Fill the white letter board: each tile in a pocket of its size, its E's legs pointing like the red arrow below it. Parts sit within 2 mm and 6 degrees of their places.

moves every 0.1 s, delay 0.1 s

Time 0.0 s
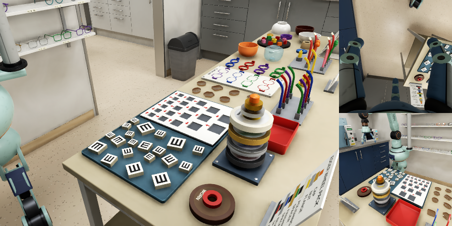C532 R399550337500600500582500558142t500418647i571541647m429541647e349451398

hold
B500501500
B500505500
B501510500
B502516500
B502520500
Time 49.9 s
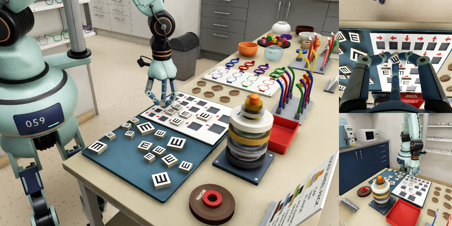C532 R497606451499600500597501526021t500480646i514508645m484509646e447474444

R519504538500529499500
R513506527501521499500
R507509515501512500500
R503509506501505500500
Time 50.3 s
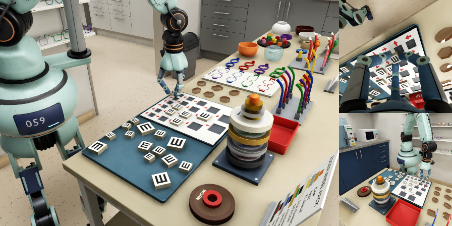C532 R505608467500600499599500486021t500480646i514508645m484509646e452479451

R501507502t500506497i496497498m506494496
R500505500t500505498i498498499m505495497
hold
hold
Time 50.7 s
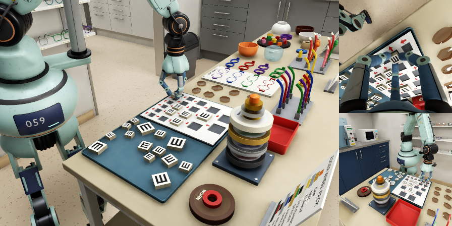C532 R505611467500600500599500484021t500479646i515508645m484509646e453481452

hold
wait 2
R501502500
R501504500500499500500
R500505500
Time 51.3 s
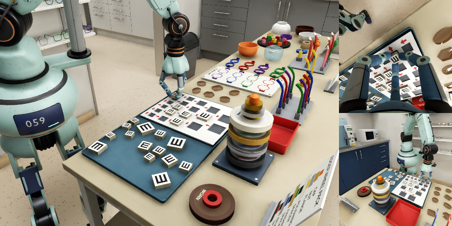C532 R505611467500600500599500484021t500479646i515508645m484509646e453481452

R500504500t500504498i498498499m503496498
R500503500t500501500i499499500m501499500
Rt500499500i501501500m499501500
R500500500t500497500i503502500m497502500
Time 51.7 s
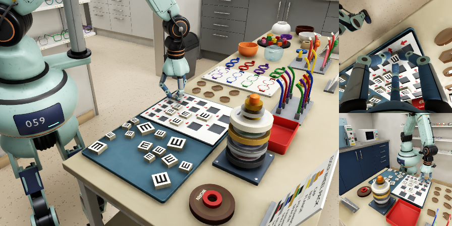C532 R505613467500600500599500485023t500478646i515508646m483509646e454482452

R500499500t500497500
hold
Ri503502500m498501500
Ri503502500m498501500
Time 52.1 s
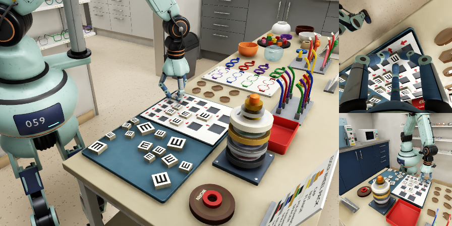C532 R505613467500600500599500485029t500476646i518510646m481511646e454482452

Ri503502501
R500499500
R500497500m499501501
R500494500i501501500
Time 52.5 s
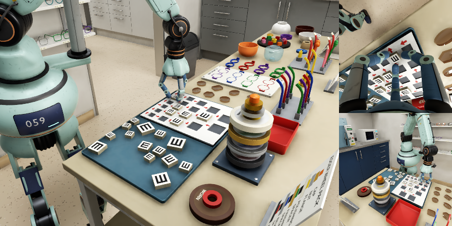C532 R505613467500600500599500485032t500475646i521512646m479512646e454481452

R500489500
R499486499500499500500i499500500m501499500
R495487495500497500500t500504499i495497498m505497498
R490488489500494500500t500499500i501500500m501499499
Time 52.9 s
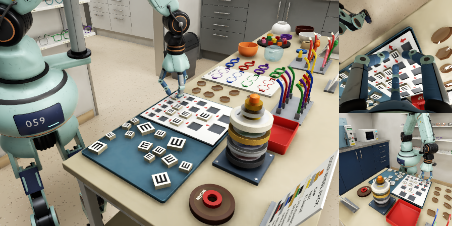C532 R505608467500600500599500486033t500475646i521512646m479512647e451478451

R480492478500489500500t500503499i497498499m504497498
R472496468500484500500t500499501i501501501m498501501
R464498459500479500500
R457499452500476500500t500499501
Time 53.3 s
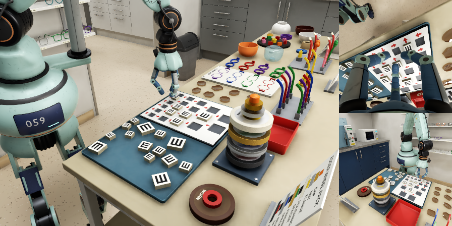C532 R495605456500600500600500506029t500477646i519511646m481511646e443471443

R454500449500474501500
R453500448499473501500
R453501447499473500500
R454502449500474500500
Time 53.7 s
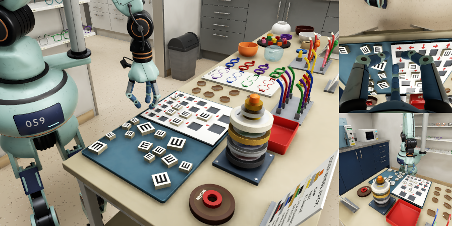C532 R475605433501600500590499544031t500476647i520512646m480512647e433465431

R459505454500476501500
R466508461499480501500
R475511471499485501500
R484512481499491501500
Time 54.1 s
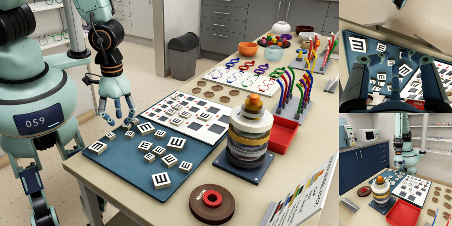C532 R459607414501600501571499571031t500476647i520512646m480512647e427464421

R492510490499495500500
R497507496
hold
hold
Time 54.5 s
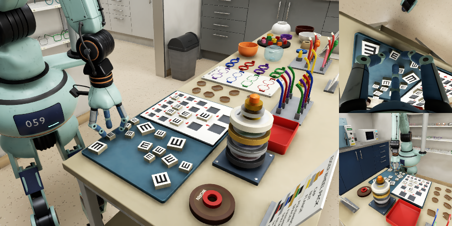C532 R455611411501600500566500575031t500476647i520512646m480512647e429466418

R501500500
hold
hold
hold
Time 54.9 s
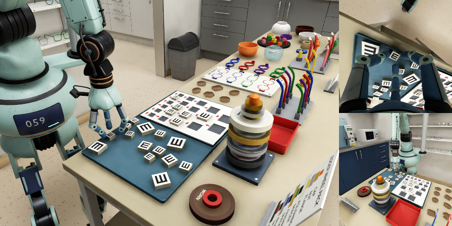C532 R456612411500600500566500575031t500476647i520512646m480512647e429466418

R500500499500486501500
R500500499500471501500
R501500499500465500500
R501500499500468500500
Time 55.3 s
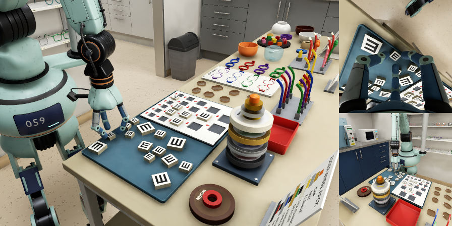C532 R456612410500600500536500593031t500476647i520512646m480512647e429466418

R500503499500481500500
R500506499500493500500
R500505500
R500503500
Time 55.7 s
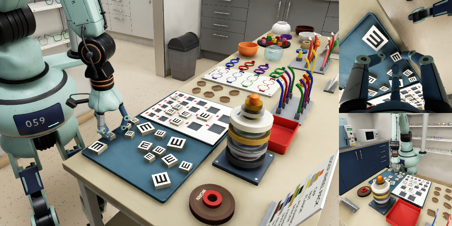C532 R456613410500600500519500598031t500476647i520512646m480512647e430468418

R500502500
R501500499
R502499499
R502499498
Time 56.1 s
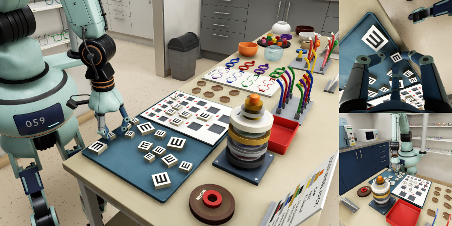C532 R456613410500600500519500598031t500476647i520512646m480512647e431468417

R503500497
R503500497
R504500497
R505500496
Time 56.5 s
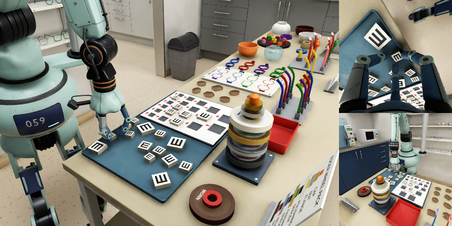C532 R458613408500600500519500598031t500476647i520512646m480512647e431468417

R505500495
R505498495
hold
R501499499
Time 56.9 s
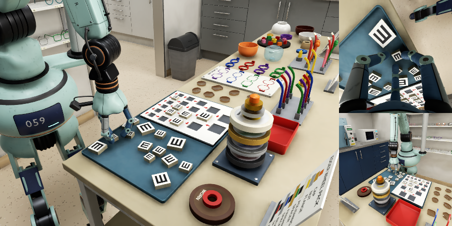C532 R459613407500600500519500598031t500476647i520512646m480512647e431469416

R500497500
R499495501
R498496503
R499499503
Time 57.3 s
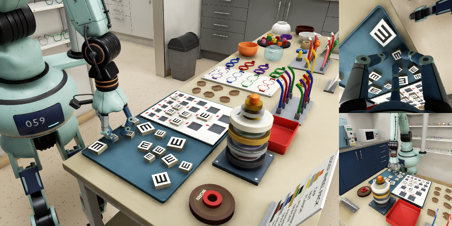C532 R459611407500600500519500598031t500476647i520512646m480512647e430467417

hold
R500501501
hold
hold
hold
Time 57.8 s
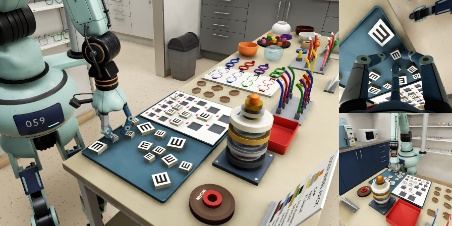C532 R459612408500600500519500598031t500476647i520512646m480512647e430467417

R500499500500501500500t500499500i502501500m499501500
R500498500500503500500
R500498500500509500500
R500498501500516500500
R500499501500524500500
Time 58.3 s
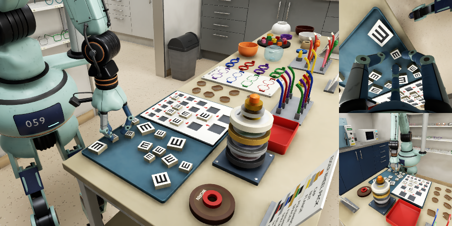C532 R459611408500600500529500596033t500475647i521513646m479512647e430467418

R500500501500529500500
R499501501500526500500
R499502501500520500500
R500502500500512500500
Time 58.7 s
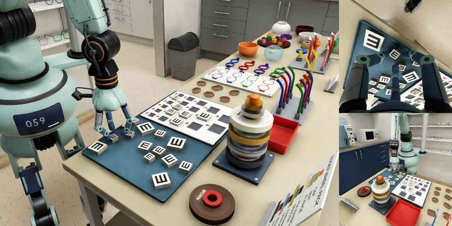C532 R459611408500600500562500578034t500475647i522513646m479513647e430467418

R500501500500506500500
R500501500
hold
hold
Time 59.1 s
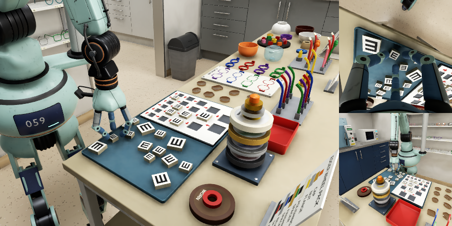C532 R459612408500600500569500572034t500475647i522513646m479513647e430467418

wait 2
R500503500
R500506500
R500507499
R500506499t500506500i496498500m504497500
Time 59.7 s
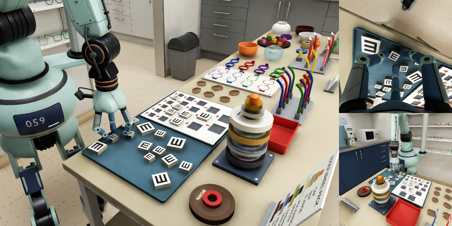C532 R459613408500600500569500573034t500475647i522513646m479513647e432469417

R500504500
Rt500506500i496498500m505497500
Ri496497500m504498500
Rt500503499i497498499m503498499
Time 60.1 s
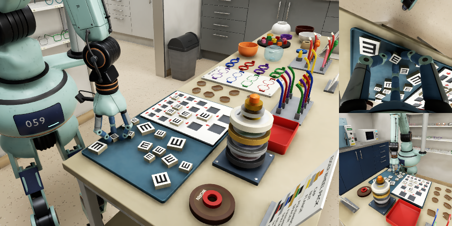C532 R459615408500600500569500573024t500481647i518511647m482510647e432469416

Rt500506497i493496497m507496496
Rt500509496i490495495m510494494
Rt500507496i491495495m509495495
Ri490495495m510497496
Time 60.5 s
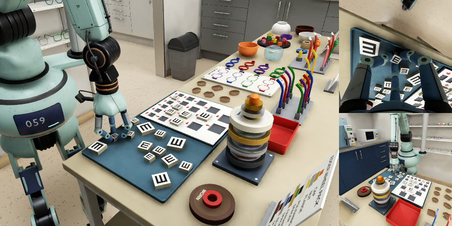C532 R459615408500600500569500573019t500485645i517510646m484507645e432469416

Rt500504498i489495495
R500497500
R500493500m510499496
R500488500
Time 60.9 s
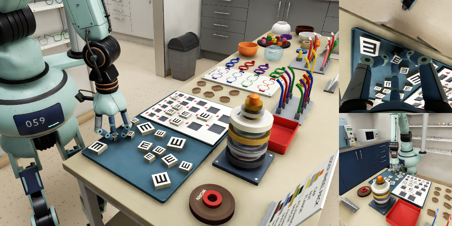C532 R459613408500600500569500573018t500485645i517509646m484507645e431468417

R501485501m511499496
R503485504500499500500m511499496
R507486509
R514491517500498500500t500503499m511499496
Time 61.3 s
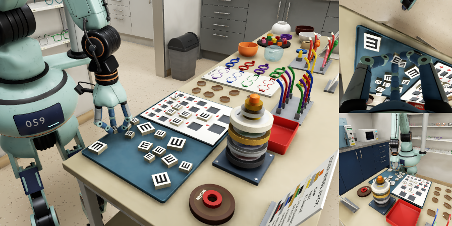C532 R460608409500600500568500573018t500486645i517509646m484508646e428465419

R521496526500497500500i488496494
R529499536500497500500
R534500542500497500500
R537500546501496500500i488497495
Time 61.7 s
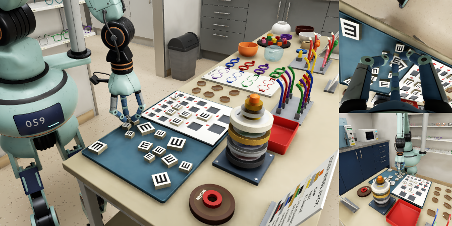C532 R472606425500600499565501576018t500486645i517509645m484508646e433465428

R538500548501495499500t500502499
R538500548501495499500i488498495
R537500546501496500500
R535501543501496500500
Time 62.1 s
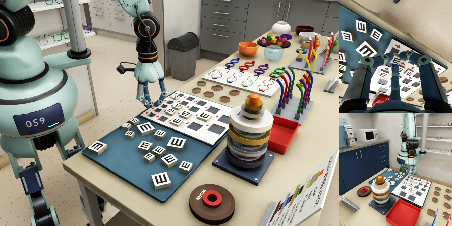C532 R488606446500600500559501580019t500485645i517509645m484508646e442470439

R532502539500496499500
R524504531
R516506521501498500500m512499494
R510508511
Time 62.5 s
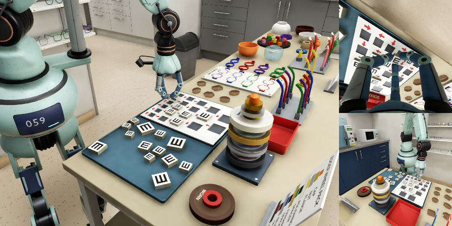C532 R499607460500600500556501583019t500486645i517509645m483509646e448475447

R505509505t500501499i488498495
R501508501t500501500
R500505500500500499500
hold
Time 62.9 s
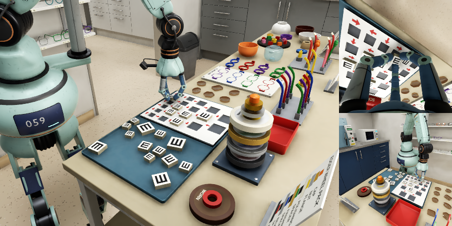C532 R500610461500600500555500583019t500485645i516509645m483509645e450477448

R500501500
Ri488498495m513499495
hold
hold
R499500499500503500500
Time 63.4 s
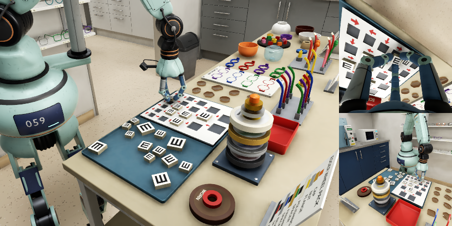C532 R500611461500600500555500583019t500485645i516510645m483509645e450478448

R498500499500506500500i488498495
R498501499500507500500
R498502499500507500500
R499503499500505500500
